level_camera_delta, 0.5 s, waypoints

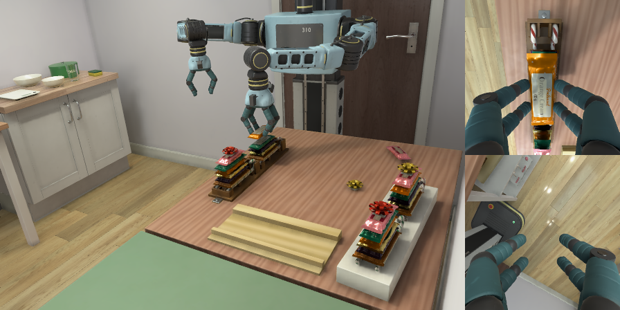R -145 374 1453, 1 100 0, -99 1 -11, 44, tips 19 -30 131, 19 31 132, -19 29 131, -19 -29 131. L 54 433 1139, 0 100 0, 85 0 -52, 30, tips 18 22 130, 19 -24 130, -19 -24 131, -19 23 130. Base. Camera 544, -3 41 91, 100 8 0

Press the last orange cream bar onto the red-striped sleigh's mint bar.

R500500500499501501499t500500500i500499499m500500500r500500500 L502522501499502500485t500492498i500512497m500512496r500488497 B500500500
